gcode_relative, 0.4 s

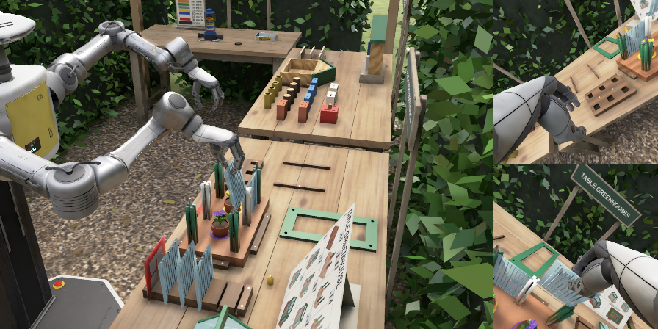R 751 -75 272, 26 -2 -96, 96 -3 26, 0, tips 17 42 134, 24 58 135, 7 57 135, -12 56 131. L 560 440 240, 1 -1 -100, -100 9 -1, 42, tips 14 -22 134, 25 -80 135, 6 -80 135, -11 -80 132. Base. Camera 976 -1226 926, -14 86 -48, 99 15 -1

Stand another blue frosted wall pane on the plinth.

T1 G91 G1 X11.8 Y-0.3 Z-4.4 A0.7 B7.6 C0.0 S0.0
